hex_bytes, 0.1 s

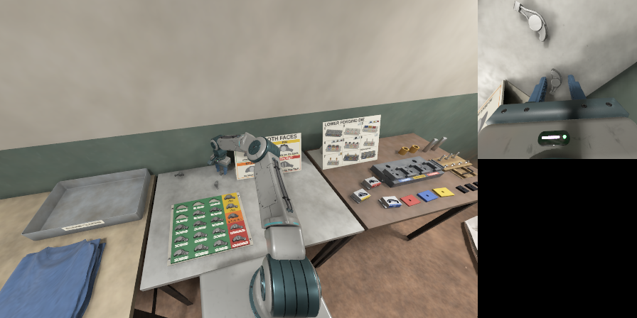R -107 768 712, 0 100 -1, -89 0 46, 42. Base. Camera 787, 0 68 73, 100 0 0

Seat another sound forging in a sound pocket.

7FA7F6804800800800FAD800800800
